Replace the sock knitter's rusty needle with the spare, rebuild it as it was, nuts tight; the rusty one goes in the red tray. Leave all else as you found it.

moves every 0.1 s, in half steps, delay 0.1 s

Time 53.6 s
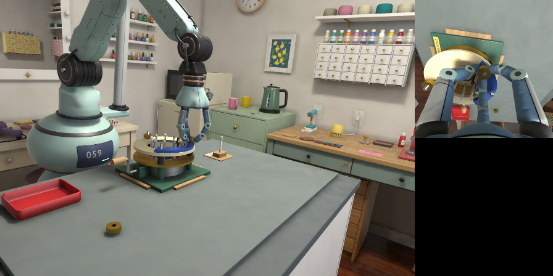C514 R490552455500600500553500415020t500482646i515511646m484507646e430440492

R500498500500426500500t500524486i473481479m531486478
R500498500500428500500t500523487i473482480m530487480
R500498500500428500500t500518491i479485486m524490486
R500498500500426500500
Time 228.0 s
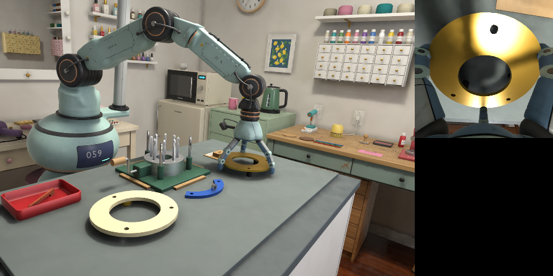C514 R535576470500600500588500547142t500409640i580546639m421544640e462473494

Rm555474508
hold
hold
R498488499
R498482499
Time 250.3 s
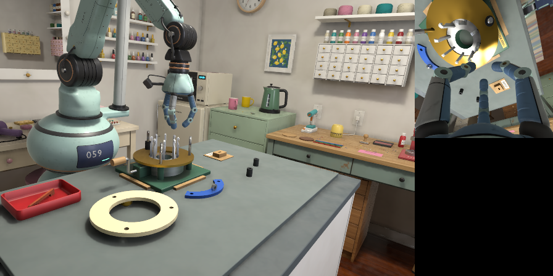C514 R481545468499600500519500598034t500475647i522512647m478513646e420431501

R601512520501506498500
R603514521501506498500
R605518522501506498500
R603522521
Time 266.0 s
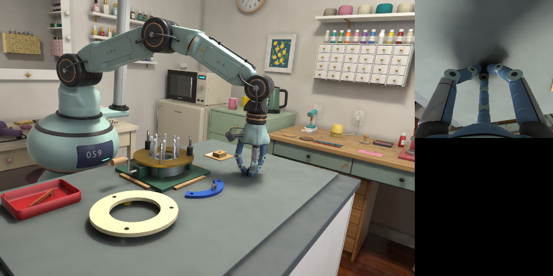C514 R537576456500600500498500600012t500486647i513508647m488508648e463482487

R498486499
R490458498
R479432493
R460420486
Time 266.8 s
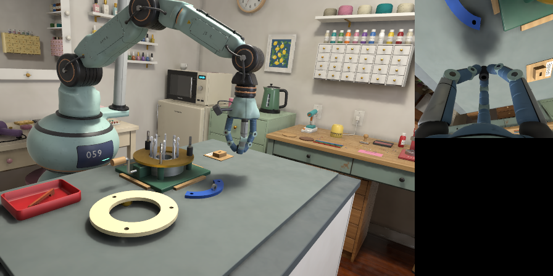C514 R525555452501600500498500600012t500486647i513508647m488508648e452462487

R410454465
R408464466
R406468466
R406474466
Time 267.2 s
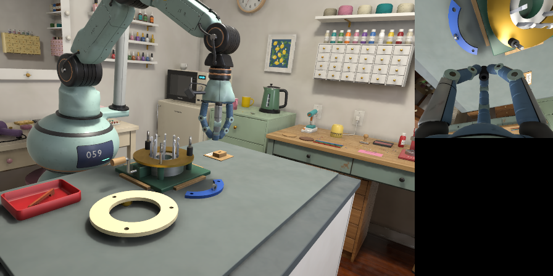C514 R506545445501600500498500600012t500486647i513508647m488508648e438448487

R404480465
R404488465
R409498467
R427512471
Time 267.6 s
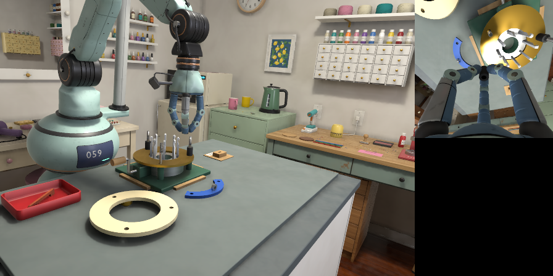C514 R485541437501600500498500600012t500486647i513508647m488508648e426439487

R446522479
R472520489
R491508496
hold
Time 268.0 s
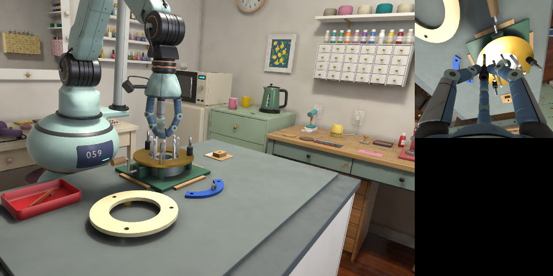C514 R473544433501600501498499600012t500486647i513508647m488508648e421437485

hold
hold
R498504499
R496508498
R498508499
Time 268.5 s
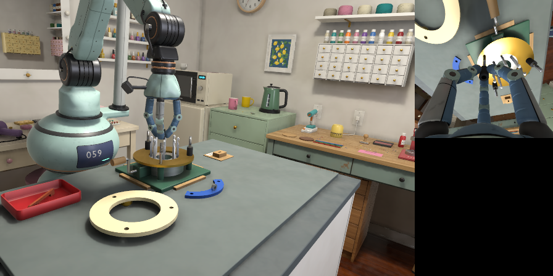C514 R473545432500600500498500600012t500486647i513508647m488508648e421437485

R500508500
R500510500
R500512500
R500510500
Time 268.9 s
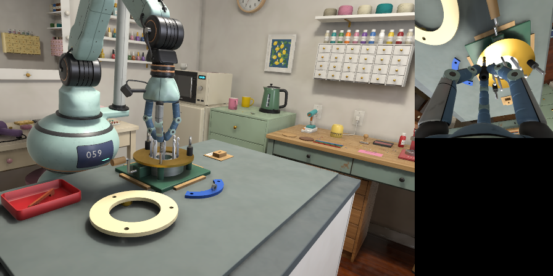C514 R472547432500600500498500600012t500486647i513508647m488508648e421438484

R500504500
hold
hold
R500498500
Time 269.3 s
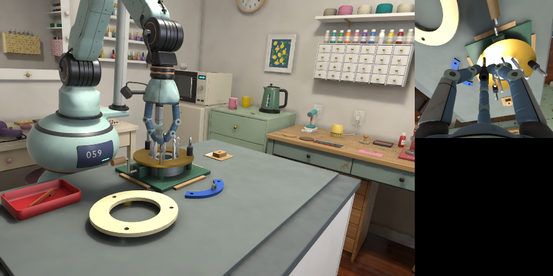C514 R472548432500600500498500600012t500486647i513508647m488508647e421438484

R500492500
R500490500
R500488500
hold
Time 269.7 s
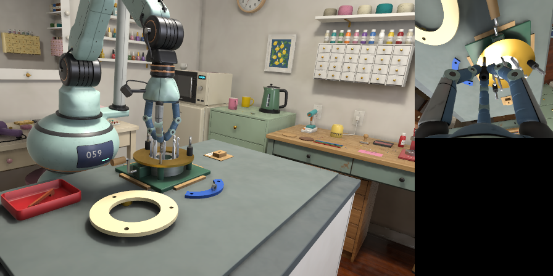C514 R472546432500600500498500600012t500486647i513508647m488508648e421438485

R500496500
hold
hold
hold
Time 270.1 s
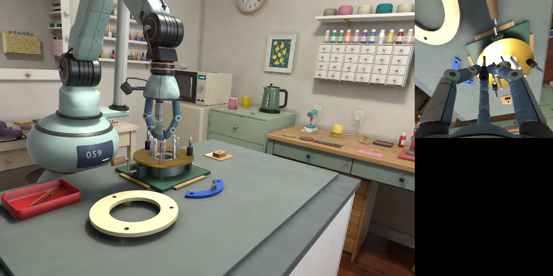C514 R472545432500600500498500600012t500486647i513508647m488508648e421437485

R504504502
R505506503
R504508502
R502508501
R499510502
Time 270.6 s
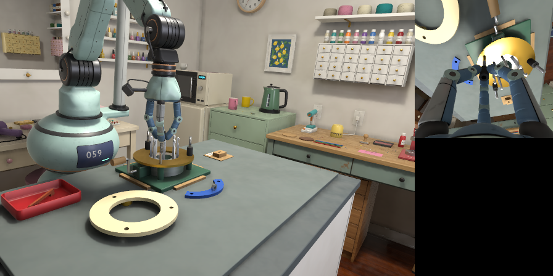C514 R473546433500600500498500600012t500486647i513508647m488508648e421438485

R500512500
R500508500
R500504500
hold
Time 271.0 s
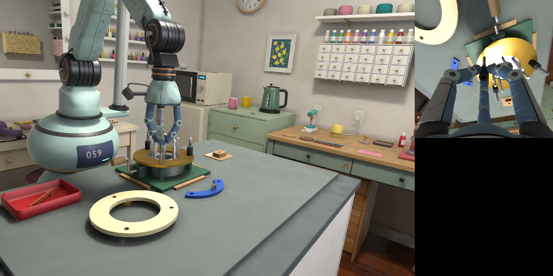C514 R473549433500600500498500600012t500486647i513508647m488508648e422438484

hold
R500512500
R500526500
R500532500
R500528500
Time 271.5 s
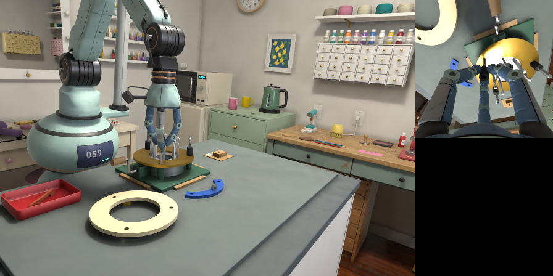C514 R473551433500600500498500600012t500486647i513508647m488508648e423439483

R500516500
hold
R500502500
hold
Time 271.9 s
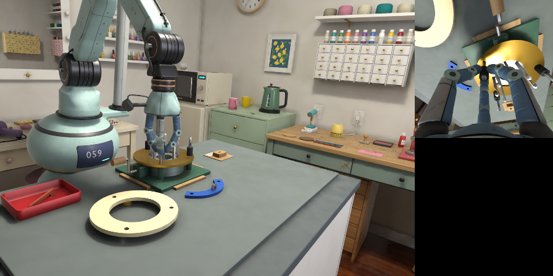C514 R473555433500600500498500600012t500486647i513508647m488508648e424441482

R500502500
R500512500
R500522500
R500528500
R500526500
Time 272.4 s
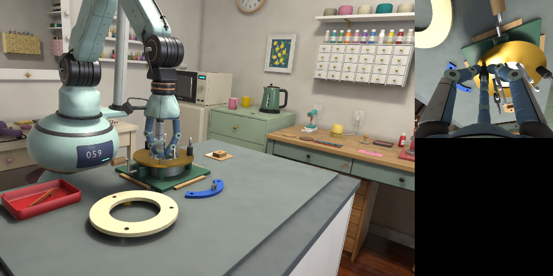C514 R473558433500600500498500600012t500486647i513508647m488508648e425442481

R500520500
R500512500
hold
hold
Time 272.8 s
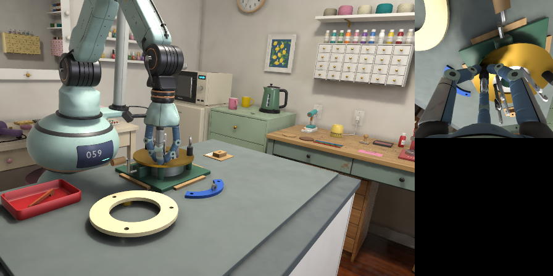C514 R473562433500600500498500600012t500486647i513508647m488508648e426443479

R500502500t500490500i508504500m492504500
Rt500484499i510506499m490506499
Rt500486497i509506498m491506498
Rt500494500i506504500m494503500
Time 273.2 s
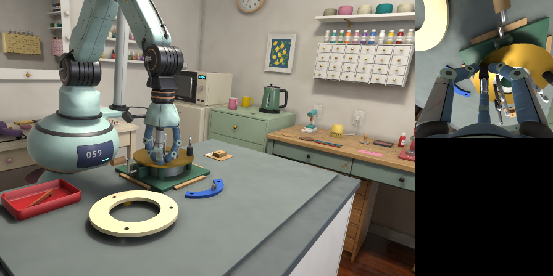C514 R473562433500600500498500600025t500478647i518510646m484511647e426444479

Rt500502501i500500501m499500501
Rt500505502m501498501
Ri497498501
hold
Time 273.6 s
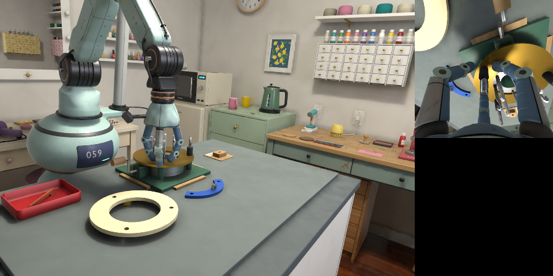C514 R473562433500600500498500600034t500474647i522513646m479513647e426444479

Rt500501500i499499500
hold
hold
R500482500t500489500i510506500m490506500
R500466500t500477500i520512500m480512500
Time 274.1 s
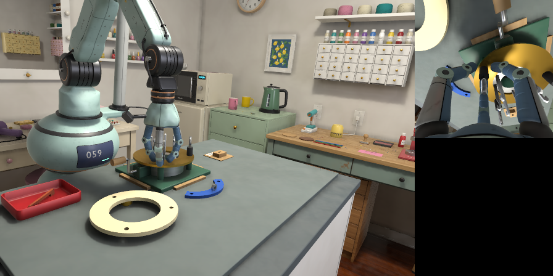C514 R473562433500600500498500600030t500477647i520512647m480512647e426444479

R500458500t500468500i529516500m472516500
R499458502t500465499i532518499m468518499
R500458500t500464499i533519499m467519499
R500458500t500465493i533519492m466519492
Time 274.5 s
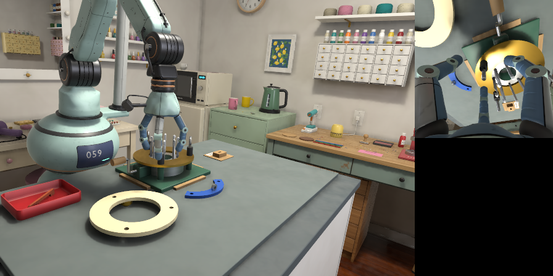C514 R473554433500600500498500600096t500443647i548528648m452528648e424440482

R500458500t500466484i533519483m467519483
R500460496500504500500t500472481i526515482m474515482
R497464472500520500500t500483487
R493470444500538500500
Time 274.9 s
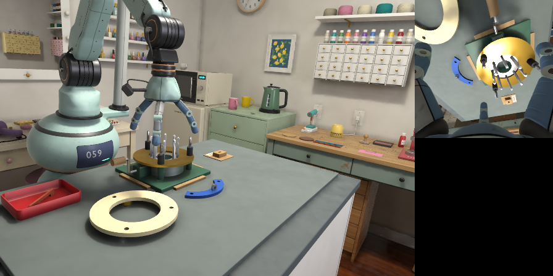C514 R473545433500600500499500600142t500400635i588551634m412551635e421437485

R490486421500546500500t500493494
R489500405500550500500t500499498
R489514400500550500500
R490522403500548500500
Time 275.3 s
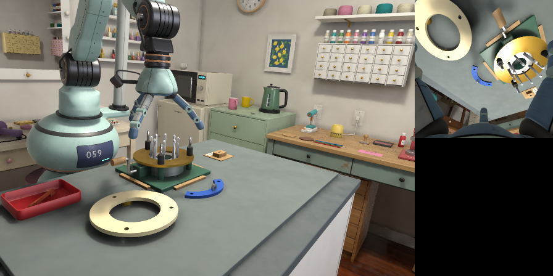C514 R471541417500600500530500595142t500391627i593554630m406554629e421442478

R488530406500548500500
R489538409498548499500
R489550418498548499500
R492562430498548499500
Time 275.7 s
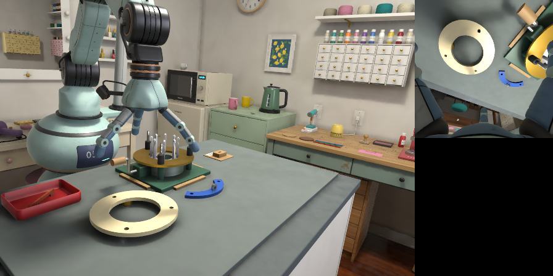C514 R469547397500600501562499578142t500391627i593554630m406554629e424454464

R495562454498548499500
R497552477497542501500
R499532493499526502500
R501512498500510500500
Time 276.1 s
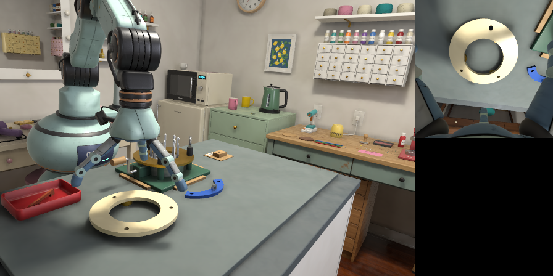C514 R467560386500600500586500552142t500391627i593554630m406554629e426466455

hold
hold
hold
R499516502
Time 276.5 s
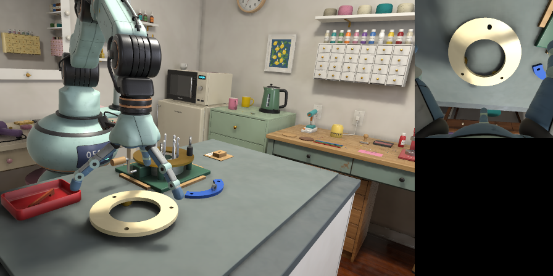C514 R467561386500600500588500548142t500391627i593554630m406554629e426467454

R499530502
R499542502
R500544500
R500548500
